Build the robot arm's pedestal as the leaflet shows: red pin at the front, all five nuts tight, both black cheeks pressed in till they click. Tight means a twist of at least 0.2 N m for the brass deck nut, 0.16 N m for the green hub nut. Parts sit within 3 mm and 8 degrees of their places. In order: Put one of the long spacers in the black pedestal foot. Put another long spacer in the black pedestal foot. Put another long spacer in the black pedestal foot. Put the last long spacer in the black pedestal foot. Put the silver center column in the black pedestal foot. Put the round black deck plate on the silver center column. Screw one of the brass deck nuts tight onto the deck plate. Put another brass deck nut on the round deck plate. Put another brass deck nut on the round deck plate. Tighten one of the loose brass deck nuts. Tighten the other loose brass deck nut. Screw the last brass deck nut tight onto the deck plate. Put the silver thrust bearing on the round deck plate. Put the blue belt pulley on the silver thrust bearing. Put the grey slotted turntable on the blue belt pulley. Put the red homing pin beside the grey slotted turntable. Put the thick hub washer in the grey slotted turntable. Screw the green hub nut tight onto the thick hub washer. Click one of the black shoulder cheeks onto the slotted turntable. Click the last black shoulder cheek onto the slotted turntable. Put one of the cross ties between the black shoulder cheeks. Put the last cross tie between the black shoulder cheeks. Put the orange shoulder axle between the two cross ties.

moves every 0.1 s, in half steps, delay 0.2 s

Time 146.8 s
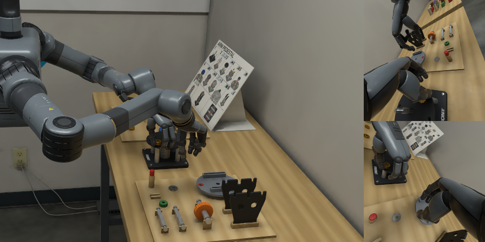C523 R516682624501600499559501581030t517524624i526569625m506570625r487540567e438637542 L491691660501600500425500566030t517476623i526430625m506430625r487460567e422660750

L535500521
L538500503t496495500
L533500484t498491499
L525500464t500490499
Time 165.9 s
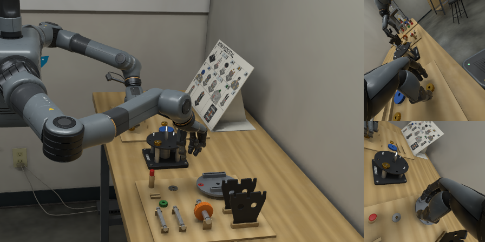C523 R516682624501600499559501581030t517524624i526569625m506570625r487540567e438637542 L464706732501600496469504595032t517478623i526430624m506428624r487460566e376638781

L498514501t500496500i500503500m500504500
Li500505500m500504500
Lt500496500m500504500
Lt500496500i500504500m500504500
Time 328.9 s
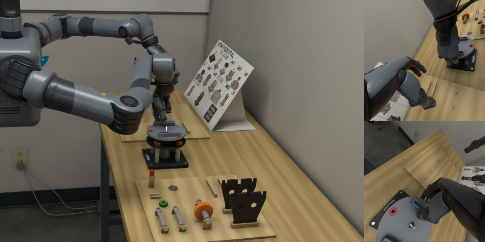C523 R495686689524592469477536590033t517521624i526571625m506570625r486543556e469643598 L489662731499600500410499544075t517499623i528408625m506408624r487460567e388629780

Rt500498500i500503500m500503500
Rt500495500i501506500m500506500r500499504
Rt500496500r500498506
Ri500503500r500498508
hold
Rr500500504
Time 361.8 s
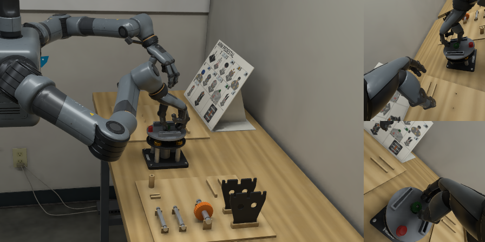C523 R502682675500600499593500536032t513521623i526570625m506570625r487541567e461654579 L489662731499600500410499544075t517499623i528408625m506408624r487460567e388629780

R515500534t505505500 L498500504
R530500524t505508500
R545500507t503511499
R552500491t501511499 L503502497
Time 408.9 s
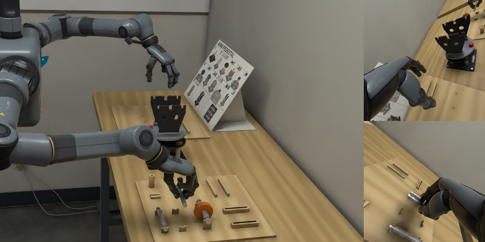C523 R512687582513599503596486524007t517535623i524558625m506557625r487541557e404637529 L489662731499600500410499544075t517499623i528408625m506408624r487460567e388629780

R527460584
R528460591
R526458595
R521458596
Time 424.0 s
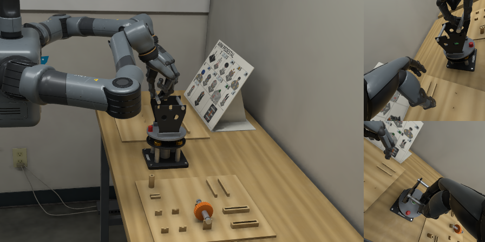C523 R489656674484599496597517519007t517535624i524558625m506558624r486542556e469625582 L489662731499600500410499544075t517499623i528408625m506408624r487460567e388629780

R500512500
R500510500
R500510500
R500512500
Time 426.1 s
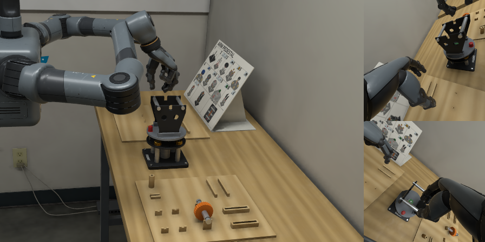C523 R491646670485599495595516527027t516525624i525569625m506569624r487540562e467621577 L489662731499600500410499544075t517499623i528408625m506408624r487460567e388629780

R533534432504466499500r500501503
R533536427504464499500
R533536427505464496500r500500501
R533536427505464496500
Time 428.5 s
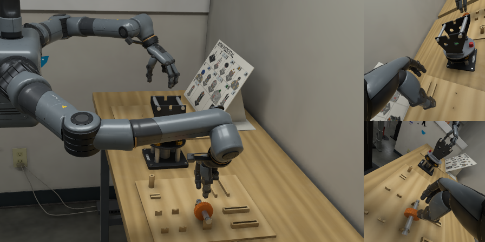C523 R527690581499600500478500598028t516524624i526569625m506569624r487540567e449638551 L489662731499600500410499544075t517499623i528408625m506408624r487460567e388629780

R500512497
hold
hold
hold
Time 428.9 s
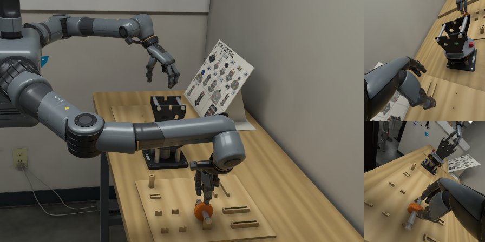C523 R527693580499600501477499597028t516524624i526569625m506569624r487540567e450639552 L489662731499600500410499544075t517499623i528408625m506408624r487460567e388629780

hold
R500512500499500498500t500507499i499493499m500495500
R500524500
R500530500497500500500m500495500
R502528499497500500500t500504500i500495500m500495500
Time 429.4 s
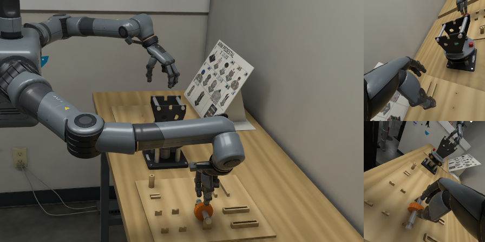C523 R527695580500600500476500597020t516529624i525564625m506566625r487540567e450640552 L489662731499600500410499544075t517499623i528408625m506408624r487460567e388629780

R500518500t500503500m500495500
Rt500503500i500501500m500495500
Rt501503499i500498499m500498499
Rt502513496i499493498m500495497r500500498
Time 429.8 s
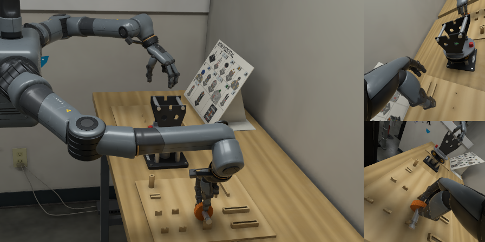C523 R527699580500600499476501597014t516531624i525561625m506561625r487540567e450641553 L489662731499600500410499544075t517499623i528408625m506408624r487460567e388629780

Rt503522492i499488496m500490495r500500497
Rt503525491i499487496m500489495
R500500500t503524491m500489495r500500497
Rm500489495r500500497
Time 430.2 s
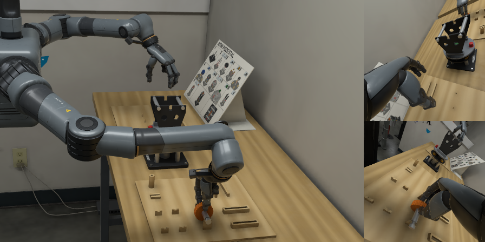C523 R527699580500600499476501597011t517533623i525560624m506560624r487540564e450641553 L489662731499600500410499544075t517499623i528408625m506408624r487460567e388629780

R500496500
R501482502r500500497
R500464503
R496450511
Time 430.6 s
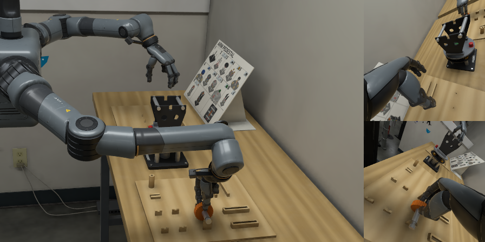C523 R527698580500600499476501597011t516534623i525560625m506560624r487540561e450641553 L489662731499600500410499544075t517499623i528408625m506408624r487460567e388629780

R492446522i499487495r500501497
R486450540
R482458554e494484489
R477456570e495482491
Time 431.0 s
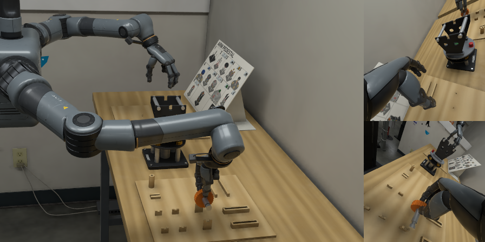C523 R526687585500600499476502597010t516534623i525560624m506560624r487541558e449637550 L489662731499600500410499544075t517499623i528408625m506408624r487460567e388629780

R473448584r500502499e498482494
R471442591e502482499
R469442592500502500500
R468440593
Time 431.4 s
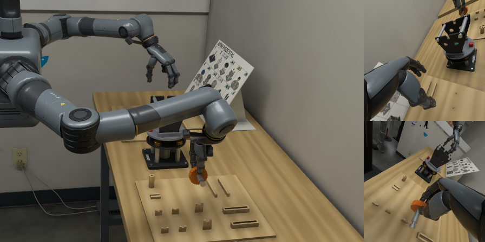C523 R521677602500600498477502597010t516534623i525560624m506560624r486543556e448633549 L489662731499600500410499544075t517499623i528408625m506408624r487460567e388629780

R469442592
R469442592
R469444592
R469442592
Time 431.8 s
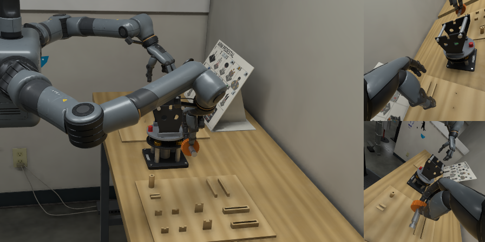C523 R515664622501600498478502597010t516534623i525560624m506560624r486543556e451631552 L489662731499600500410499544075t517499623i528408625m506408624r487460567e388629780

R469442592e528486534
R469442592e530484540
R468442593503502500500e532484546
R468444593e532480549
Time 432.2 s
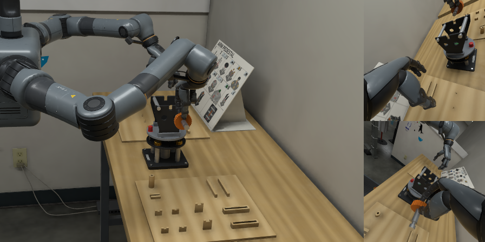C523 R509652642501600498478502597010t516534623i525560624m506560624r486543556e458628560 L489662731499600500410499544075t517499623i528408625m506408624r487460567e388628780

R471442591
R471444588
R472450582
R476472569500500500500
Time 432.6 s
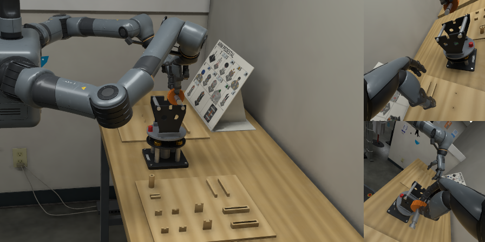C523 R503640662500600499479501598010t516534623i525560624m506560624r486543556e465624572 L489662731499600500410499544075t517499623i528408625m506408624r487460567e388629780

R482500554
R488536536
R494564521
R498562507
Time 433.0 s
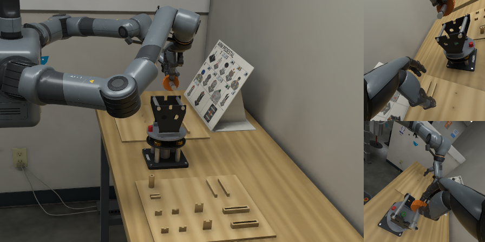C523 R499640675500600498479502598010t516534623i525560624m506560624r486543556e468624580 L489662732499600500410499544075t517499623i528408625m506408624r487460567e388629780

R498544501
R497522500502502499500
hold
R500498500
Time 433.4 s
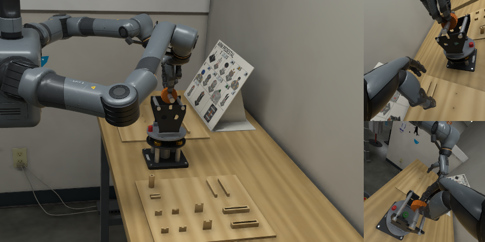C523 R498650676501600499479501598010t516534623i525560624m506560624r486543556e468629578 L489662731499600500410499544075t517499623i528408625m506408624r487460567e388629780

hold
hold
hold
hold
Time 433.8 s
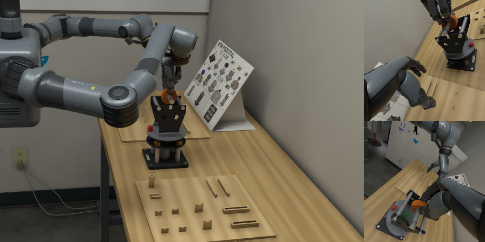C523 R499650676501600499480501598010t516534623i525560624m506560624r486543556e467629578 L489662731499600500410499544075t517499623i528408625m506408624r487460567e388629780

hold
hold
R497498500
hold
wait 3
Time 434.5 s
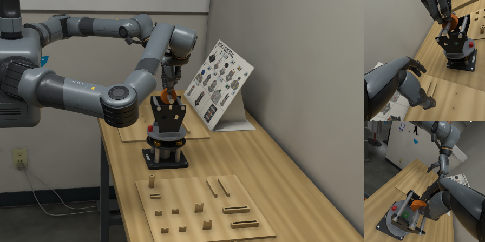C523 R498650676501600499480501598010t516534623i525560624m506560624r486543556e467629578 L489662731499600500410499544075t517499623i528408625m506408624r487460567e388629780

R499504498501498502500
R499508498
R497510500
R497510500
R499510498e498500494
R500510500502500499500e498500494
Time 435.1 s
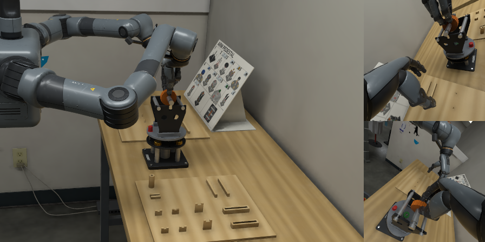C523 R498651676500600500479500598010t516534623i525560624m506560624r486543556e467630578 L489662731499600500410499544075t517499623i528408625m506408624r487460567e388629780

R500510500e498500494
R499512498e500504500
R499512498e499508498
R500512500e499506498
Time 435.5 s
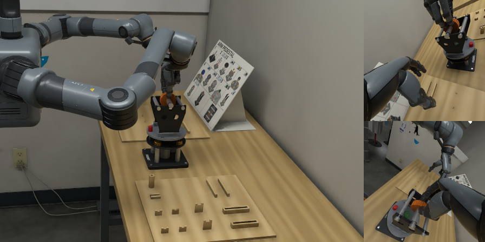C523 R498654676501600500479500598010t516534623i525560624m506560624r486543556e467630577 L489662731499600500410499544075t517499623i528408625m506408624r487460567e388629780

R500508500
R499506498t502524491i499487495m500490496
hold
hold
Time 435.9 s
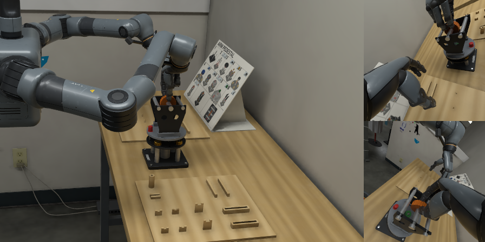C523 R498656676501600500479500598010t516533623i525560624m506560624r486543556e467631576 L489662731499600500410499544075t517499623i528408625m506408624r487460567e388629780

R498500501
Rt503521492i499488496m500490496
Rt501510497i500494498m500495498
R500498500t500499500i500501500m500501500
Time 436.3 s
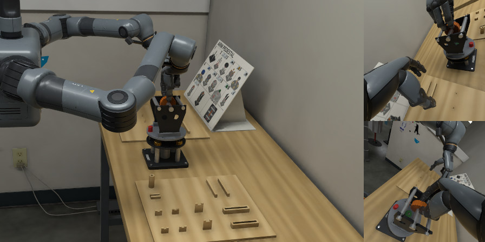C523 R498657676501600500479500598011t516534623i525560624m506561624r486543556e467631576 L489662731499600500410499544075t517499623i528408625m506408624r487460567e388629780

R500496500
Rt500499500i500502500m500502500
R499488498t500499500i500502500m500502500
R499474498t500497500i500504500m500504500
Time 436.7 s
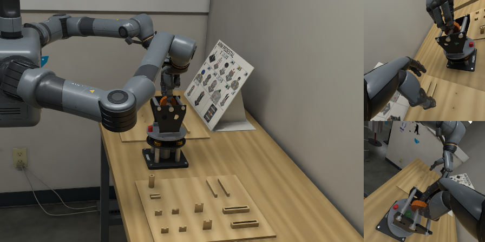C523 R498656676501600500479500598015t515531623i525562625m506563625r486543556e467631577 L489662731499600500410499544075t517499623i528408625m506408624r487460567e388629780

R500468497t501489500i501509500m500509500r500498504
R502472493498502501500t501485500i501514500m500514500r500497506
R506480485498508501500t501482500i502517500m500517500r500498507
R511492473500514500500t501482500i502518500m500518500r500499506
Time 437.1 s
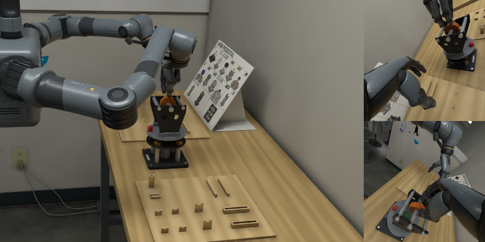C523 R498651675500600500479500598032t516523624i526571625m506571625r487541559e467629577 L489662731499600500410499544075t517499623i528408625m506408624r487460567e388629780

R516498456500520500500t500486500i501514500m500513500r500500505
R520498442500526500500
R524498431500532500500t500496500
R528496423498536501500e465486438
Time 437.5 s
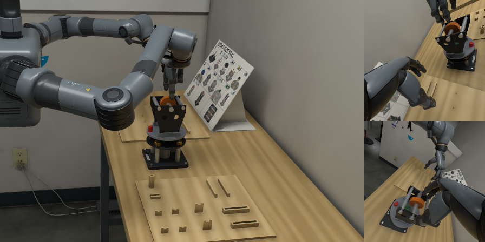C523 R501649666500600500494500600068t517505624i527589625m506589625r487540566e463628569 L489662731499600500410499544075t517499623i528408625m506408624r487460567e388629780

R531496421498538501500e460480435
R531496421498538501500
R529498422498538501500
R529498422498536501500
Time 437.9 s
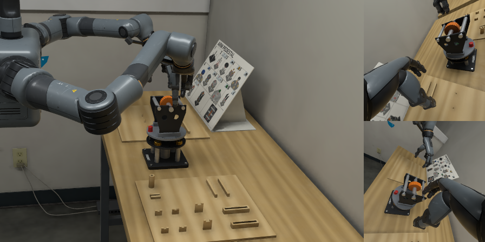C523 R507649649500600499522501598070t517503624i528590625m506589625r487541566e455625556 L489662731499600500410499544075t517499623i528408625m506408624r487460567e388629780

R529498422498536501500
R528496426500536500500
R524496437500530500500
R518498449498524501500
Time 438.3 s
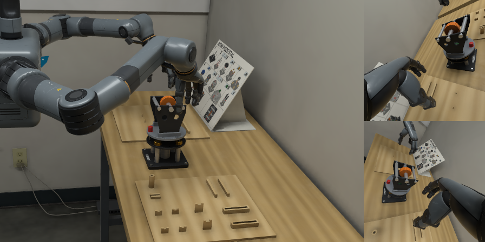C523 R513648632499600499547501588070t517503624i528590625m506589625r487541566e445621546 L489662731499600500410499544075t517499623i528408625m506408624r487460567e388629780

R513500466498516501500
R509500480499510498500
R504500489
R499500496500502500500
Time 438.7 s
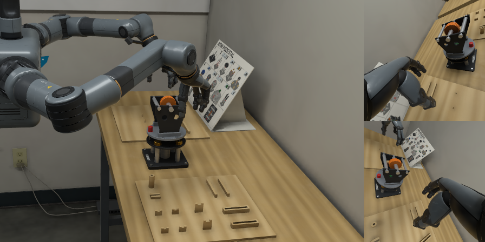C523 R516648624499600499559501581070t517503624i528590625m506589625r487541566e441619543 L489662731499600500410499544075t517499623i528408625m506408624r487460567e388629780

hold
hold
hold
hold
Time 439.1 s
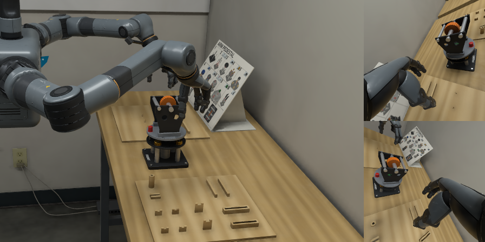C523 R516648624499600499560501580070t517503624i528590625m506589625r487541566e441619543 L489662731499600500410499544075t517499623i528408625m506408624r487460567e388629780

hold
hold
hold
hold
